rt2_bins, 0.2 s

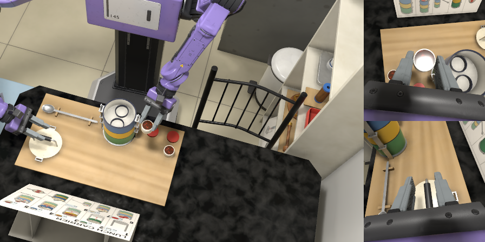R 531 -225 875, 4 81 -59, 100 -5 0, 38. L 455 141 973, 62 -25 -74, -37 -93 0, 40. Base. Camera 1149 201 2426, -45 3 -89, -18 98 12

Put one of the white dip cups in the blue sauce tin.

0 128 128 128 128 128 128 152 120 96 133 128 128 150 152 128 128 128
